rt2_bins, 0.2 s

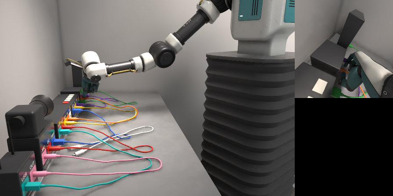R 477 -583 829, 18 -12 -98, -53 -85 1, 9, tips 16 30 106, 18 64 107, 7 44 68, -10 41 59, -22 40 54. Base. Camera 885 502 1132, -56 -78 -26, -81 59 0

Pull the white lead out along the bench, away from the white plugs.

0 130 147 144 128 128 147 222 128 128 128 128 127 128 127 128 131 128 128 131 128 128 128 128 128 128
